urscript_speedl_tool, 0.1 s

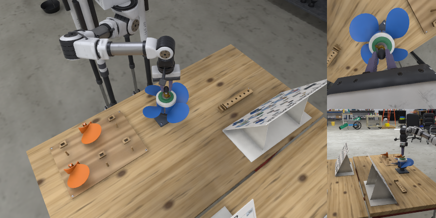R 3 755 637, 1 100 0, -100 1 -7, 23. Base. Camera 952, -1 82 57, 100 1 0

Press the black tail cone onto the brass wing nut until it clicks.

speedl(in_tool([0.000, 0.001, 0.027, 0.00, 0.00, 0.00]), a=5)
rq_move(255)
set_base([0.000, 0.000, 0.00])
